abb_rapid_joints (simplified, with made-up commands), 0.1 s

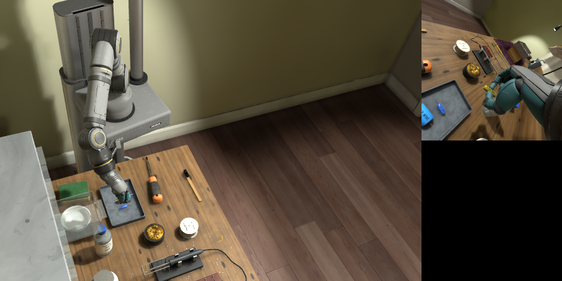R joints 32 18 -3 101 45 38 -74, 503 -201 992, 5 -2 -100, 99 15 5, 0, tips 15 29 90, 16 46 92, 5 38 54. Torso joints 535. Camera 1232 -523 2191, -50 44 -75, 56 82 11
MoveAbsJ [31.8,17.6,-2.8,101.4,45.1,37.6,-74.1], v10, fine, tool0;
g_MoveTo 0.3;
Set_thumb [14.8,28.7,90.0];
Set_index [16.0,45.6,91.8];
Set_middle [5.4,37.5,54.4];
Set_torso [535.3];

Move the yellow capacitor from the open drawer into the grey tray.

MoveAbsJ [36.1,22.7,-0.8,101.1,51.0,42.6,-91.4], v300, fine, tool0;
g_MoveTo 0.5;
Set_thumb [15.8,32.3,88.6];
Set_index [16.6,41.5,89.8];
Set_middle [5.4,37.6,54.3];
